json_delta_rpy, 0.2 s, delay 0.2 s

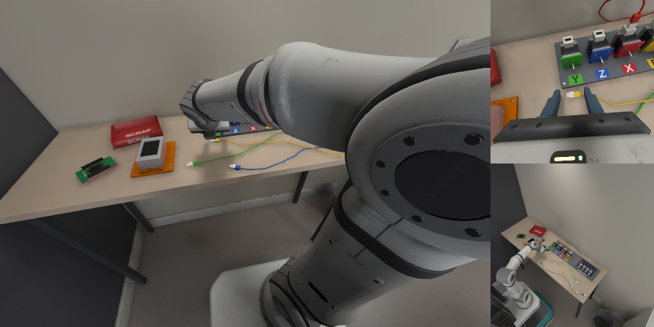R 515 150 51, 64 -5 -77, -9 -100 -1, 45. Base. Head -10 45. Camera 3 135 400, 70 -13 -71, -18 -98 0

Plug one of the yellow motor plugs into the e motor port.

{"arm": {"position": {"x": 0.4, "y": -0.1, "z": -10.7}}}
